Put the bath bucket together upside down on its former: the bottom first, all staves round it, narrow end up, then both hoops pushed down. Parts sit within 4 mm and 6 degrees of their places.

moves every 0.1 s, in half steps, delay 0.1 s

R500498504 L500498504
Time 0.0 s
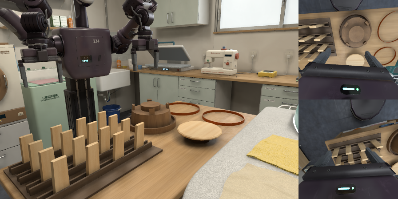C514 R403531444500600500576500565110e336445477 L497525487500600500576500565110e499447563

B502502506
B507508520
R503498503 B514515538
B519520551
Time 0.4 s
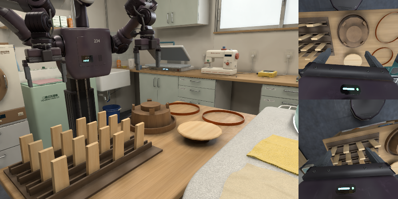C514 R407532444501600500574499567110e340445475 L500525490501600501574499567110e501447566

R512498504 B520522557
B519522555
L491496504 B516518546
B511511530
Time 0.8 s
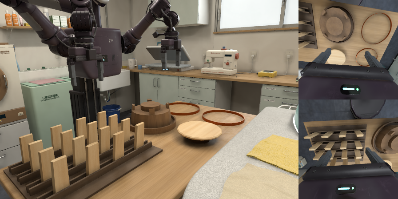C514 R443532447499600500562500579110e370445467 L528526508499600500562500579110e514447583

hold
hold
hold
hold
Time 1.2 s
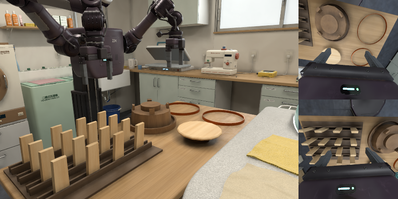C514 R452531449500600500558500582110e379445466 L533525515500600500558500582110e517446589

hold
hold
hold
hold
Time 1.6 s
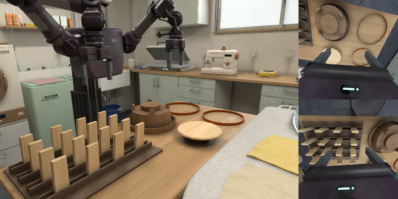C514 R452531449500600500558500582110e379445465 L533526514500600500557500582110e517447588

hold
hold
hold
R501490504e508492499 L501492504e500494496
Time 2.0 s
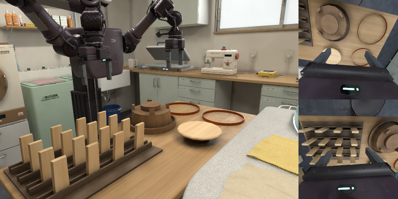C514 R452531449500600500558500582110e379445466 L533525514500600500558500582110e517447588

R501478504e506480500 L500480504e500482496
R499468503e506468498 L500468504e500470496
R497458503e506460500 L497458503e500462494
R497448503e505454502 L499448503e497458493
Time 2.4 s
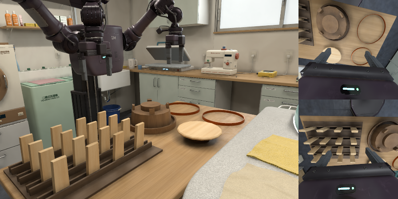C514 R452526449500600500558500582110e379441466 L533520514500600500557500582110e516443588

R499448503e507454502 L499450503e498458494
R501452504e506456500 L499454503e498460494
R500456504e506458500 L500458504e500462494
R499458503e506458500 L500458504e500462494
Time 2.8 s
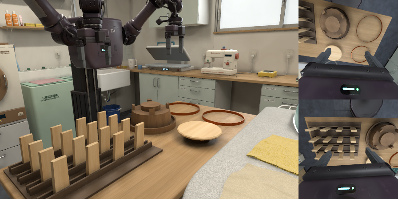C514 R452515449500600500558500582110e379432466 L533509514500600500557500582110e516433588

R499462503e507460497 L500462504e500462496
R499462503e507460497 L499462503e500462496
R500460504e506458498 L499460503e500462494
R500456504e506458500 L497458503e500462494
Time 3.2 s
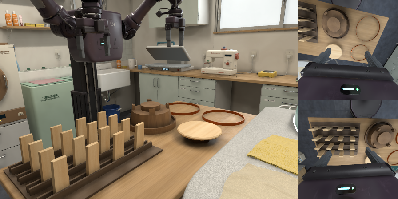C514 R452507449500600500558500582110e379423466 L533500514500600500557500582110e516424588

R499456503e506458500 L498460505e500464496
R499458503e506460500 L500460504e500464496
R500462504e507460497 L500462504e500464494
R500460504e507460497 L500460504e500462494
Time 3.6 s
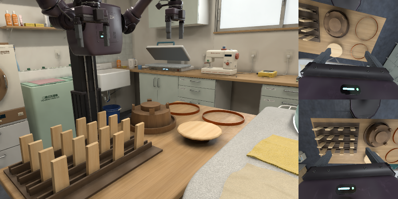C514 R452497449500600500558500582110e379414466 L533491514500600500557500582110e516415588

R499462503e507460497 L499464503e502464493
R499472503e508462493 L499472503e504468494
R499484503e509478495 L500484504e504482494
R500494504 Le500496496
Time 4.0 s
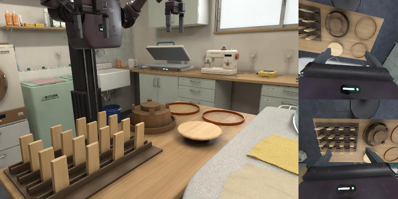C514 R452491449500600500557500582110e379405466 L533485514500600500558500582110e516407588

hold
hold
hold
hold
R482518509500488500460 L502508499499514498460
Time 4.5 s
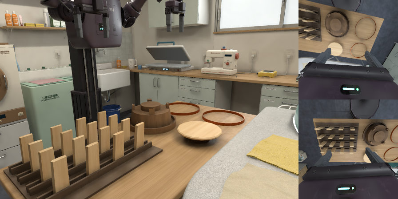C514 R452491449500600500558500582110e379405466 L533485514500600500557500582110e517406588

R465542516500472500460 L507520495497532497460
R448566520500458500460 L512534491495550493460
R432584524500446500500 L517542487493566492500
R425594529500440500500 L518548485493574492500e506508493
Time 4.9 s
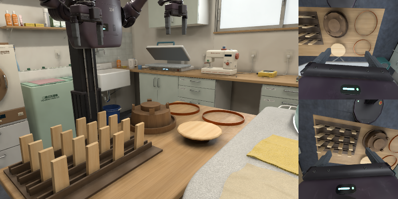C514 R445500452500600501541500591110e373409464 L535489513502600498575499566109e517407588

R425596529498438501460e454542492 L520550484494578490460
R425594529498438501460e463528504 L520550484495580487460e515522488
R426594531500438500460e473516508 L521552483495580487460e522532490
R428598530500434500460e488510502 L521552483495578487460e524536491
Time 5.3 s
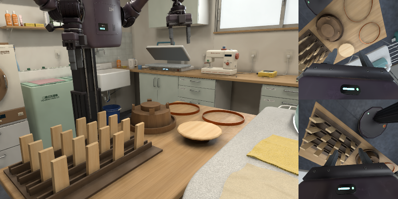C514 R429522457500600500494500600058e362419463 L539500508507599492599494513065e520410587

R434598528501426502460 L522550485496578484460e527540492
R457592523502416506470 L521550483497580482464e524540489
R483580513503414507500 L520548484499574481500e519536488
R498548505502440506500 L513532489499548487500e512526491
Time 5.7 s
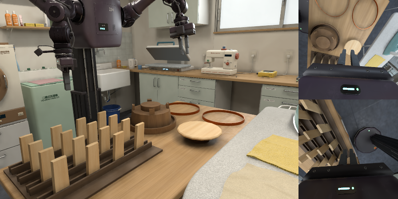C514 R416543462498600501441498581001e362424460 L544512504510598484587483454007e525418586

R505516502501472502500 L505514496500524494500e507516495
R506502504499484503500 L501504504500514496500e505510496
R506502504499486503500 L500504506499510496500
R507504502499486503500 L501506502499510496500
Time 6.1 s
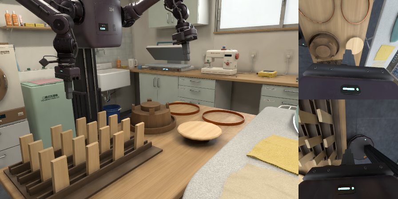C514 R417550463494600501419495559000e364433454 L546517502513597481571478433000e527421585

R508504499499486503500 L502506499501510497500e503514492
R508504499501488502500 L503506497501512497500
R509504501501488502500 L504506499499512496500
R507504502501486502500 L503506501499510496500
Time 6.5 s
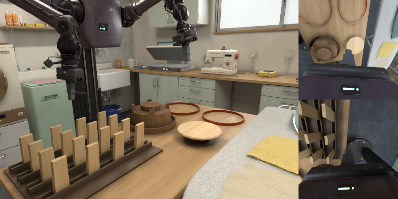C514 R419552462493600501414493550000e364441452 L547519501513597480565477428000e528423585

R504504500499488503500e477582502 L501506504501510497500
R504504500499488503500 L501506502501512497500
R506504500501486502500e485596510 L500504500499512496500e505512496
R503504503501486502500e503550503 L502504499499510496500
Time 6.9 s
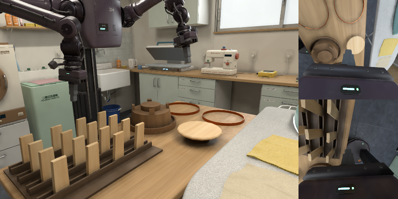C514 R422553462491600500409492541000e360458452 L547521501514597479558475422000e528424584

R509502501499486503500e513526495 L504506500499510498500e505514496
R511502502499488503500e520518490 L504508500501510497500
R511500500499490503500e524510489 L503506501500508496500
R510500498499490503500e521504488 L501502502499508496500
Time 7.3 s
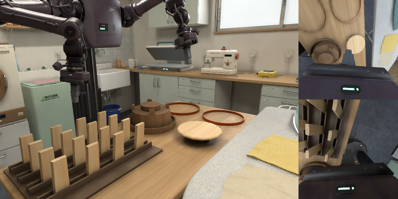C514 R423554462489599500406490532000e362464452 L548522500514597478552474418000e529426585

R511500500498490501500e521500488 L499502503499508498500
R511498500498490501500e524500489 L501502502501508497500
R510498498499490503500e525500488 L501504502501508497500
R511500500501490502500e524498489 L502504499499508498500
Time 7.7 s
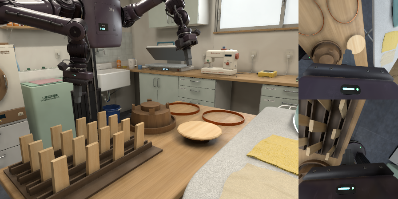C514 R426554461488599498404489524000e366464449 L549523500515596478545473415000e529426584

R513500499501490502500e524500489 L503506501499508498500
R510498498499490503500e524498489 L501504502499508498500
R511498500499490503500e524498491 L501504502500508496500e503512497
R511500500499490503500e524496489 L501504502500508496500
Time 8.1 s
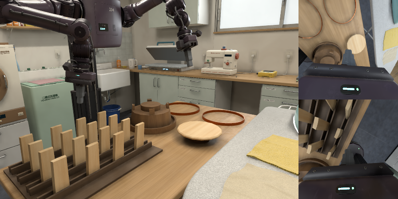C514 R428555460486599497402487517000e371463447 L549525499515596477540473412000e529426584

R511500500499490503500 L501504502499508498500
R513500499498492501500 L503504501499508498500e505514496
R511500500498492501500e519500493 L503506501501508497500
R511500500499490503500e524496491 L500504500501508497500
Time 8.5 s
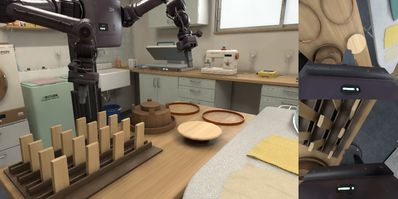C514 R431555459485599495401486509000e375463446 L550526499516596476533472410000e530428584

R510498498501490502500e525494493 L501502502499508498500
R511498500501490502500 L501504502499508498500
R511498500499490503500 L503504501499508496500
R532500494496474506500e559494486 L506514498501522491500
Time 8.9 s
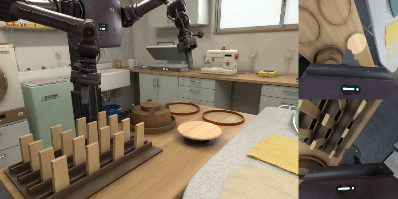C514 R434555459484599494401484501000e379462444 L550527498516596475526472408000e530429584

R579502482493444509500e621476479 L512532491504550483500e504522488
R615502471490420512500e665456488 L520546484503568475500e511544485
R626500466484412515500e668442508 L525552482504574473500e513552489
R626498466481412512500e647446525 L524552484506574470500e509548490
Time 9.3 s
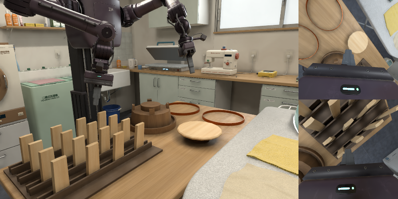C514 R449556454482597483409477465000e402457441 L552534495518594471491473404000e531433582

R625496469481412507500e615468533 L516548485507574467500e506546489
R625496469480414503500e582494529 L513546484508574465500e506554489
R626500471480414499500e558506523 L514546482508574465500e507564491
R631502473481412496500e531518514 L519550482510574464500e507566495
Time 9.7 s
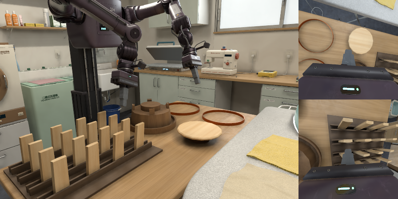C514 R478556446494591460452462421000e428449447 L558545491522591465436487425000e533444580

R634500474483412494500e510524503 L521552483510572464500e503558490
R634502476483414489500e497524497 L521552481511570462500e494552485
R633502479484414487500 L519548482510570460500
R626510482487418483500e497530497 L517548483512570459500e491556487
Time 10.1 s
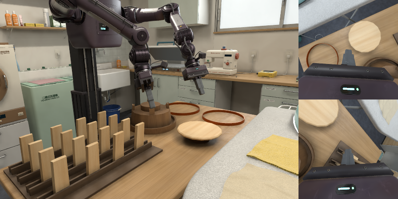C514 R504556441522586454502452412000e432452449 L562556487525588460407510464000e533456579

R615530488491424482500e495564498 L518548480511568457500e489570489
R586558489494442485500e508580510 L521558483509562458500e483568485
R547584495498466490500e518590519 L525564475506556459500e472574477
R518590502500484494500e518584525 L524560478502544465500e468578478
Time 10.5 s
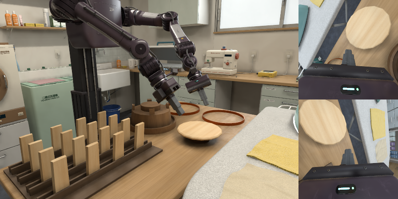C514 R533564436556578471546442433000e434462450 L567569482530582452413544521000e531468576

R500574504e516564526 L516544485498526477500e469564482
R495544504 L509524495498512488500
R493520503 L502508499498504494500
hold
